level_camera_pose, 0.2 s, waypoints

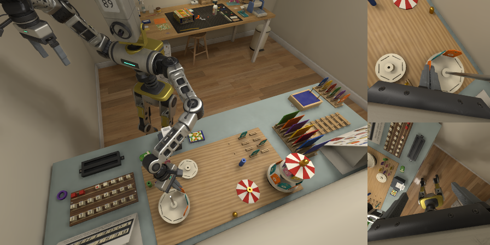R -493 356 556, 0 100 0, -90 0 44, 110. L -39 790 191, 46 86 -22, -44 1 -90, 1. Base. Camera 921, -2 82 58, 100 2 0
R377589389500600500410500544110 L490697298546586478456501410001 B500500500

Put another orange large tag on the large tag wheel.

L489698297546586477455500411000
